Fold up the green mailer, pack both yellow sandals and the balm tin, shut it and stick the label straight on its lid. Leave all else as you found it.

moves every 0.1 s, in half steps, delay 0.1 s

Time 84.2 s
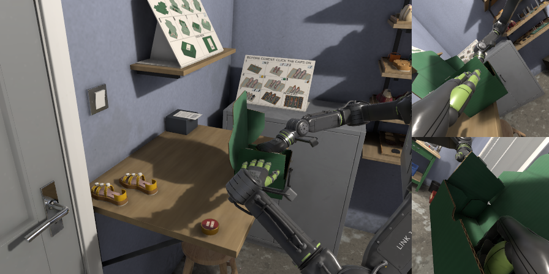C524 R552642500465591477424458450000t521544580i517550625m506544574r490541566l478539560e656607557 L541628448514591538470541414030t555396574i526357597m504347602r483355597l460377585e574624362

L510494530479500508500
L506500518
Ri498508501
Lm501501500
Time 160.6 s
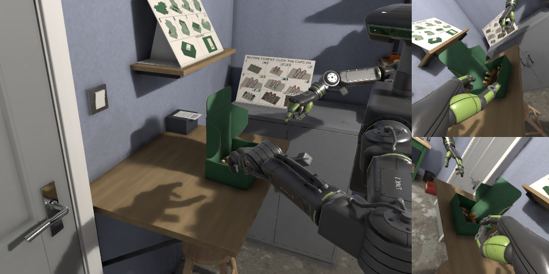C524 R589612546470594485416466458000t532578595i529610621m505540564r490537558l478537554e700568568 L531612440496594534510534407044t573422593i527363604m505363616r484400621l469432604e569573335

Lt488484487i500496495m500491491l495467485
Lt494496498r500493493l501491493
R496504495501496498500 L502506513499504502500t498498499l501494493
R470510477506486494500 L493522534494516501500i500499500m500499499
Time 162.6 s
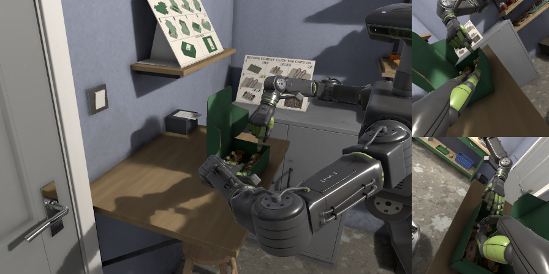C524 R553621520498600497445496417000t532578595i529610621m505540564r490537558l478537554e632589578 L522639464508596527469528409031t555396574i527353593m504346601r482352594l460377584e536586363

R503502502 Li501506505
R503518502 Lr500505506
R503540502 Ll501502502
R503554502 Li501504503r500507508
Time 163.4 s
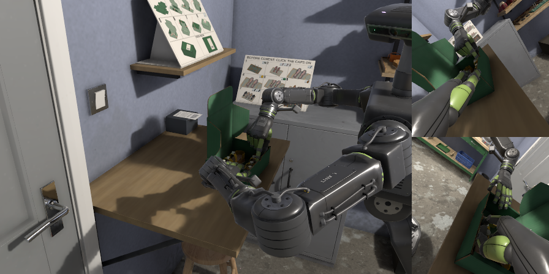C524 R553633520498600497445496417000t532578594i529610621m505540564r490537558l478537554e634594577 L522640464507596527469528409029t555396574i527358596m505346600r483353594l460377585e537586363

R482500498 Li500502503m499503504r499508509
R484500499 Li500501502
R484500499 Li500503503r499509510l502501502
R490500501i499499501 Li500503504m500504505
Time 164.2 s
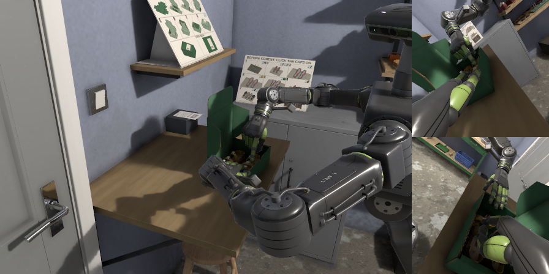C524 R549631520498600497445496417000t532578594i528610622m505540564r490537558l478537554e629594576 L522639464507596527469528409030t555396574i527358597m505345601r482353594l460378586e537586363

R526438507i500500499 L506452494i500503504m499503503r499510511l502499499
R517444518499502502500 L503438472493494500500i500499501r500509509l502498497
R509450531496506502500e493472503 L503448441500484500500i500497497m501499499r501501500l500500499
R529466544495512504500e529484511 L505466416504478498500m501498497r501495495l499500500
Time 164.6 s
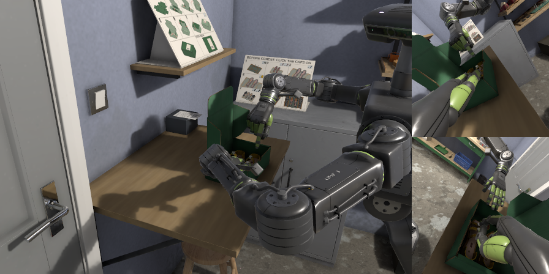C524 R552618523497600496444495417000t532578594i528609621m505540564r490537558l478537554e633589578 L522631460507597524472525407027t555396574i527359600m504349605r481363606l462377585e538583361

R557484556494518506500e566494515 L503476411507476497500i500498497r501493492
R572496563491520506500 L504486439506484499500r500494493l499500500
R573498564490520508500 Lm500499499
R572500566490520508500 Lr500498498
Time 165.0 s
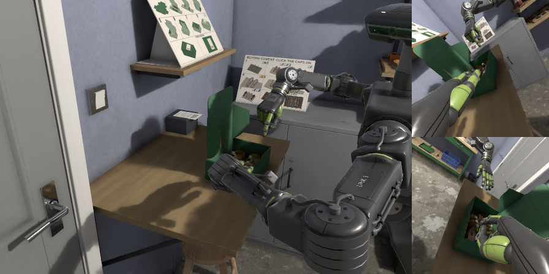C524 R564614534492599492434489426000t532578594i528610621m505540564r490537558l478537554e650586582 L522626445504595529485530406029t555396574i527357597m504347602r482357598l461377585e552578345

R569500563490520505500 L500502504r500499500
R549498539493514503500
R522498514 L506500499500498500500
R506502501
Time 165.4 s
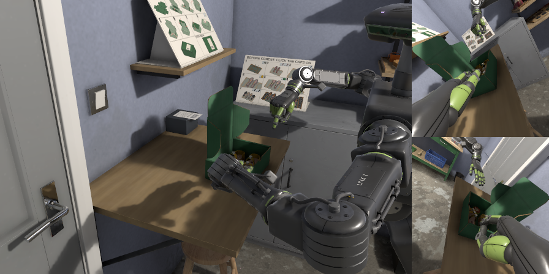C524 R575614544487598488426482435000t532578594i528610621m505540564r490537558l478537554e673582580 L522626445505596529485529406030t555396574i527357597m504346602r482355597l460377585e552578345

L502500501
hold
hold
L507498504
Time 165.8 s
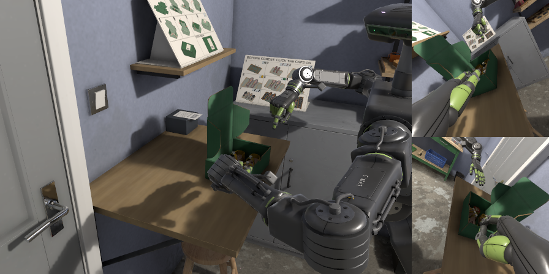C524 R575614544487598488426483435000t532578594i528610621m505540564r490537558l478537554e673582580 L522627445505596529486530406030t555396574i527357597m504346602r482355598l460377585e552578345

L509498505
L509498505
hold
R505502503
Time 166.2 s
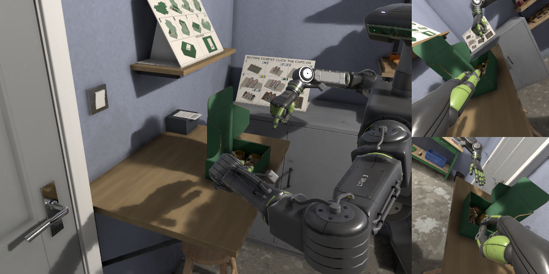C524 R575614544487598488426483435000t532578594i528610621m505540564r490537558l478537554e673582580 L522626446505596529486530406030t555396574i527357597m504346602r482355598l460377585e552578345

L503500502
hold
Rt502501500i500503499m500500502
Rt512504500i500511495m500498518r500498507l500500502
Rt519513494i499523486m500524554r499505538l499499520
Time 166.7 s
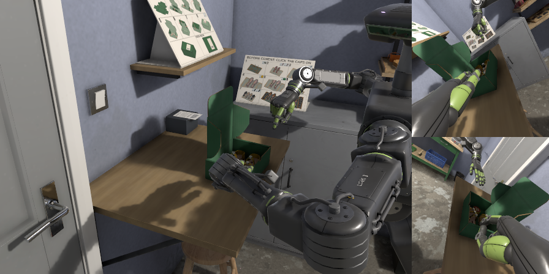C524 R575614544487598488426483435000t533579595i528611620m505540565r490537558l478537554e673582580 L522626446504596529486530406030t555396574i527357597m504346602r482355598l460377585e552578345

Rt520519486i498526482m499580556r495548562l491521545
Rt511522480i498519485m499612520r492604535l483566541
Rt506516482m499592487r494598507l482581516
Rt501508490i500506493r497560482l488566488
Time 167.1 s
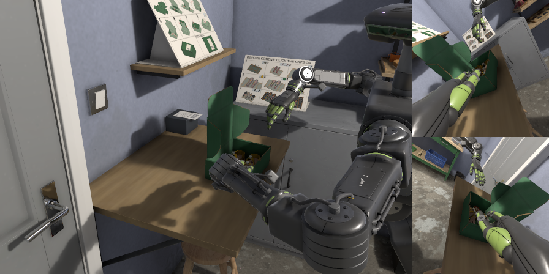C524 R575614544487598488426483435019t556599580i527638603m504628621r484605621l466574605e673582580 L522626446505596529486529406030t555396574i527357597m504346602r482355598l460377585e552578345

Rt500503496m500512490r500516488
R504500500t499500501m500504496r499508493l500509491
R493486481498508503500r499506494l500503496
R475466452498518508500t499500501
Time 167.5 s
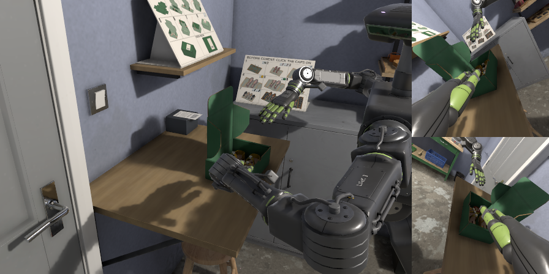C524 R575614544487598488426482435029t556604574i527643597m504653603r483642601l460621587e673582580 L522626446505596529486529406030t555396574i527357597m504346602r482355598l460377585e552578345

R466452432496524510500r500502498
R463446426495528511500r500501499
R462446428497528512500e409498510
R464448429497528512500
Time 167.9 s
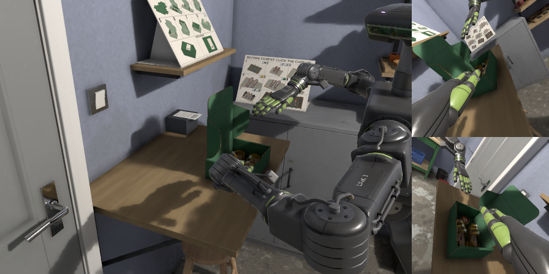C524 R566603529477597489417475450029t555604575i527643597m504653602r482645598l460622585e666582582 L522626446505596529486529406030t555396574i527357597m504346602r482355598l460377585e552578345

R464448429494528513500t501500500
R461448429494528513500
R454452437495528511500t501500500
R447456449495528511500t497501500
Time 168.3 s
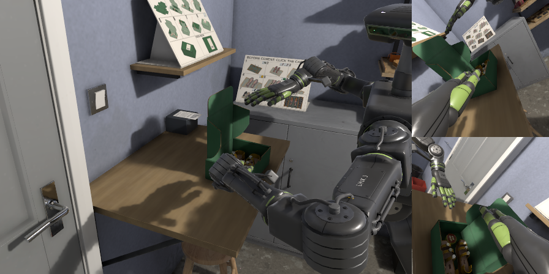C524 R557591513467594492411466469030t557604574i527643597m504653602r482645598l460622585e647580582 L522626446504596529486529406030t555396574i527357597m504346602r482355598l460377585e552578345

R433464471494526513500
R418474496494526513500t501500500
R410482513495528511500t501500500
R409484515495528511500e416500460
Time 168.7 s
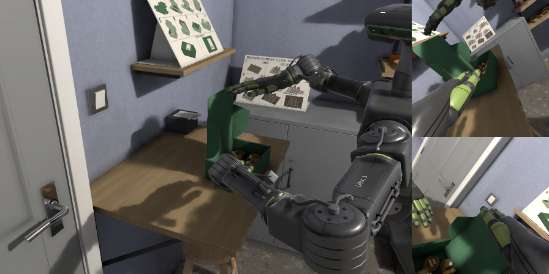C524 R540584508458591496410458488029t555604575i527643597m504653602r482645598l460623585e625578577 L522626446504596529486529406030t555396574i527357597m504346602r482355598l460377585e552578345

R440502506496520510500t501500500e438504467
R493528493
R533540485501502503500
R552534480t499500500
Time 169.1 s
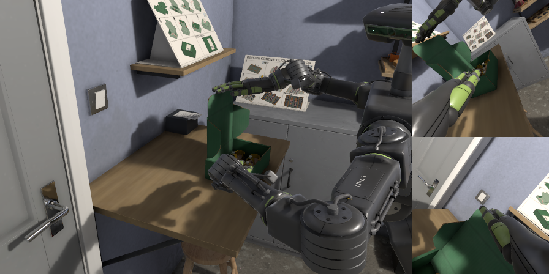C524 R530586508453588500412453499030t557603574i527643597m504653602r482645598l460623585e615579572 L522626446505596529486530406030t555396574i527357597m504346602r482355598l460377585e552578345

R555528475t498501500
R555530475
R553536479499496494500t500501500m500496505
R550546484497488493500t499500500
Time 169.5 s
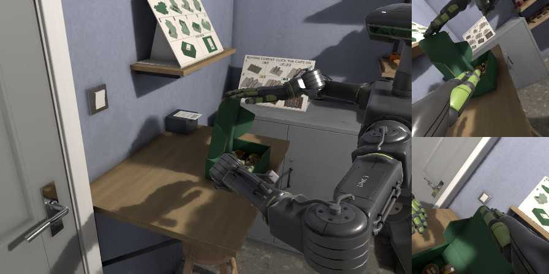C524 R541590502450587500413450499031t556604574i527643597m505657597r482648593l460624583e616583573 L523626445504596529486530406030t555396574i527357597m504346602r482355598l460377585e552578345

R544558494498480492500t501500500
R533572504497474489500m500494507e545532514
R523574519498472485500t501500500e562520522
R517560537498470480500m499493509r502493510l499497504
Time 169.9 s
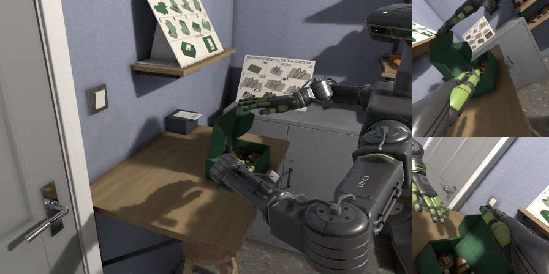C524 R550600500450586494415449485031t556604574i527643597m505656598r480651590l461624583e626588576 L523626446504596529486529406030t555396574i527357597m504346602r482355598l460377585e552578346

R515540544500468481500t499500500m499495506r502492510l498497503
R512534542501468484500m500498502r502492510
R502532539500470488500m500501498r503489512l497499501
R491532537498470492500m500503497r502491510l498501499
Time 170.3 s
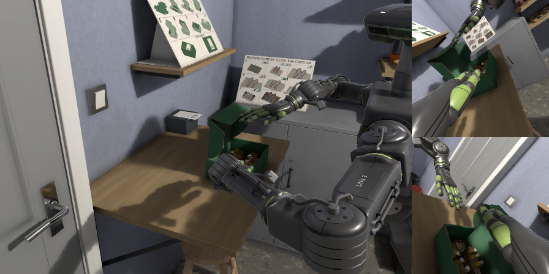C524 R552608508461591486416459464028t556604574i527643597m504650605r483645598l460621586e643586581 L522626446505596529486530406030t555396574i527357597m504346602r482355598l460377585e552578345

R510522541498476496500r501494506l498500500
R548506548496486500500m500501499r499503496l499499501
R578496553496494502500r499506494
R591492551496496502500r499506494l501501500
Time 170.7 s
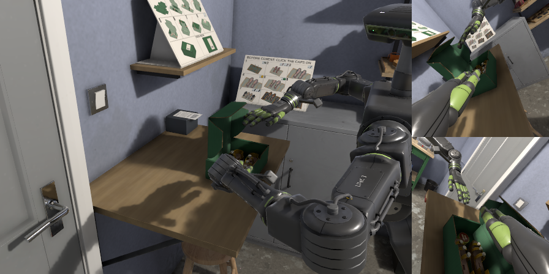C524 R557612517465591479422459452029t556604574i527643597m504653602r483640602l459622586e655583582 L522627446505596529486530406030t555396574i527357597m504346602r482355598l460377585e552578345

R577496559497494501500r499503497l501501499
R552500572497490501500
R530506584496484502500
R521510592496480502500
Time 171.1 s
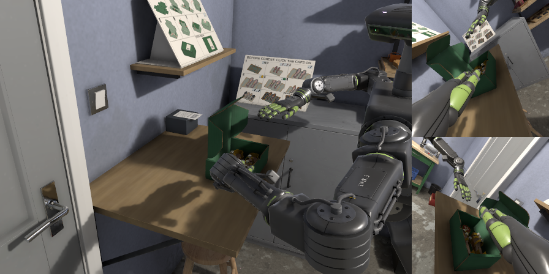C524 R571611530465590476425457449029t556604574i527643597m504653602r482645598l460623585e677579579 L523626445504596529486530406030t555396574i527357597m504346602r482355598l460377585e552578345

R518510598498478503500 L485488502506504499500
R519508599498480503500 L454468498515510498500
R508508590498482503500 L433456501522512495500
R488510577499484502500e437520518 L428460510520512494500e454514544
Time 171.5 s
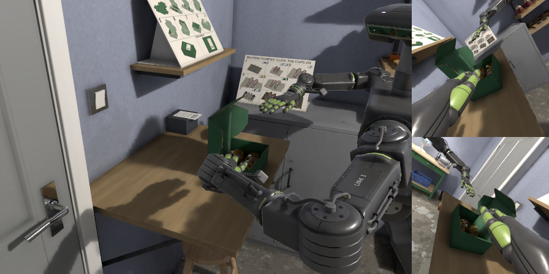C524 R574613551467589469434455440029t556604574i527643597m504653602r482645598l460623585e681579578 L516622445507593536482537409030t555396574i527357597m504346602r482355598l460377585e551579347

R461512560498486499500e409524522 L430476530515510495500e441516562
R432512545497490498500 L433492552505510496500e430518584
R415514535498494496500 L436502566500508496500e429520597
R410512532499496497500 L437504569499508497500e435518606
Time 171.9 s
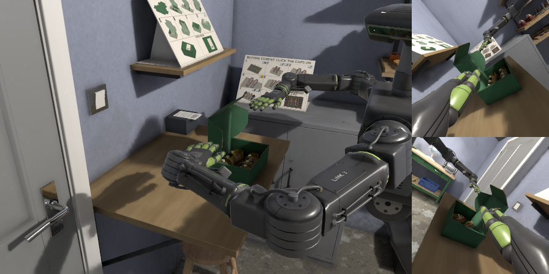C524 R563615562471589464440454435029t556604574i527643597m504653602r482645598l460623585e667583581 L500617453515589544476546414030t555396574i527357597m504346602r482355598l460377585e540581358

R411510530498496499500 L439504566499508497500e439522618
R414508529498496499500 L439502566498508496500e450530631
R435508521498496499500 L455504550e465526610
R470504510 L484504523
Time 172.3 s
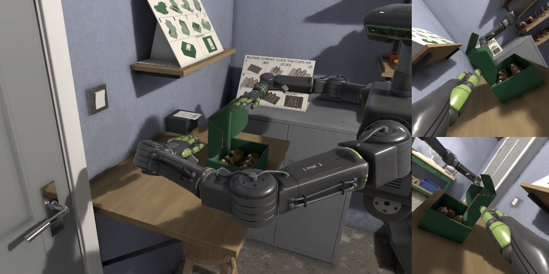C524 R543617569474588461442453434029t556604574i527643597m504653602r482645598l460623585e643587581 L485618468520588542472547416030t555396574i527357597m504346602r482355598l460377585e528585380

hold
L509496496
hold
L503500502500500500500
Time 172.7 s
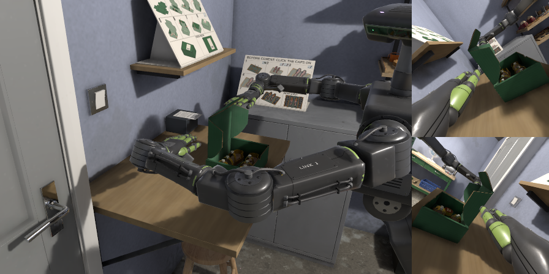C524 R542617569474588461442453433029t556604574i527643597m504653602r482645598l460623585e638587580 L484618469520589542472546416030t555396574i527357597m504346602r482355598l460377585e526586385

hold
R499502502
hold
hold
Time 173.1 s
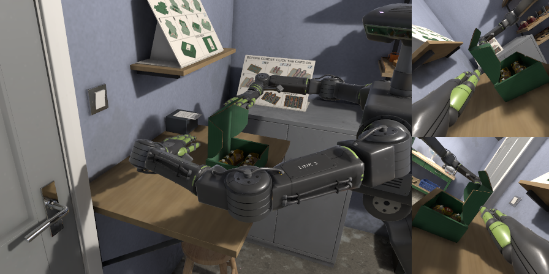C524 R541618569474588461442454433029t556604574i527643597m504653602r482645598l460623585e637587580 L484618469520588542472546416030t555396574i527357597m504346602r482355598l460377585e526586386

R506500499
hold
R499502497 L509498505
R485502479499498497500 L523498524498498499500
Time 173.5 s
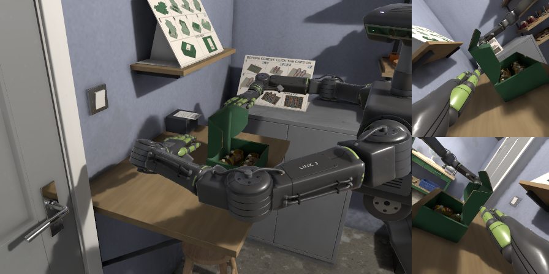C524 R541618569474588461442454433029t556604574i527643597m504653602r482645598l460623585e637587580 L484618469520588542472546416030t555396574i527357597m504346602r482355598l460377585e526586385

R470500461498496496500 L538500542498496496500
R463500449496494495500 L544500551496494495500
R464500448496494495500 L543500552498494496500
R476502443499496497500 L547498550499496497500
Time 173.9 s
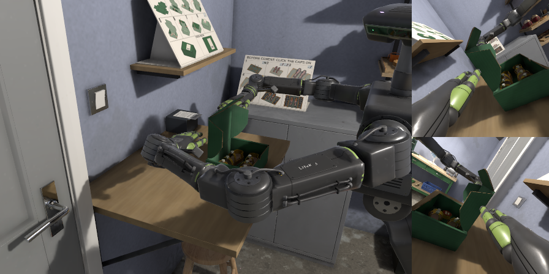C524 R534618561478588458443454432029t556604574i527643597m504653602r482645598l460623585e630588578 L490618478521589541476545414030t555396574i527357597m504346602r482355598l460377585e526587386

R491502443 L551498543e498506515
R498500450501500503500e479500492 L546498535502498504500e495500511
R500500462504500509500t499500500e483500494 L534498528505498508500t501500500
R506500475509500520500t499501500 L527498514510500518500t501500500i500500501
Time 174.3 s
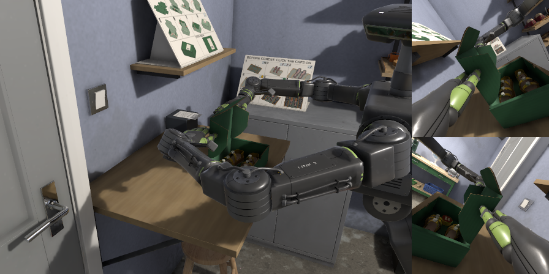C524 R530618550478589459444454431030t557603574i527643597m504653602r482645598l460623585e628588577 L499619486520589542478546414030t556396574i526357597m504346602r482355598l460377585e526587386

R513504487512500526500t499501500 L521500501514500527500t499499500
R517504492514500530500 L518502494513500532500
R517506492516500531500t498501500i501500501 L518504494513500532500i501502502
R516506493516500531500t499500501 L518504494516500531500t498499500i501503503
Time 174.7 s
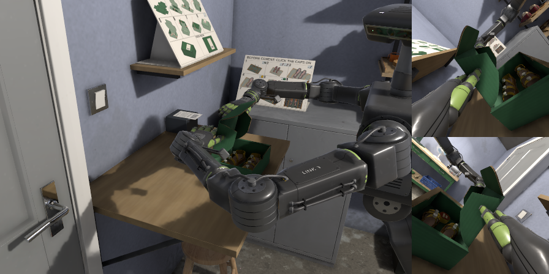C524 R532618547461586467453451427029t557604574i526643597m504653602r482645598l460623585e635590579 L502619487504586550469549418030t557396574i526356597m504346602r482355598l460377585e528588381

R516508493517500529500i501500501 L517506496516500531500
R515510495517502529500i501498502e514514499 L515508495515500533500t500500501i501499498
R515510495516502531500t499500501i501497503e513516498 L515508495513500532500t498500501
R515512495516500531500i500496504e512522496 L517510496513498532500i502498497
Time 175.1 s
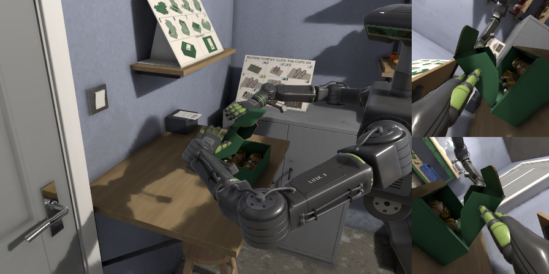C524 R534619546443579477464451421029t558603574i526642599m504653602r482645598l460623585e644594580 L503620486485578560457550425029t557396574i526358599m504346602r482355598l460377585e532592374

R512512496516500531500i501503496e509526494 L515508495515498533500t496499500i502498498
R512514496514502530500i501505493e507528493 L514510497515500533500t499500500i502499499
R512514496514502530500i502506492e508530491 L514512497514500530500t498500500i502499499
R511512497516502531500t497501501i502505493e505532489 L513512498514498530500t497499500
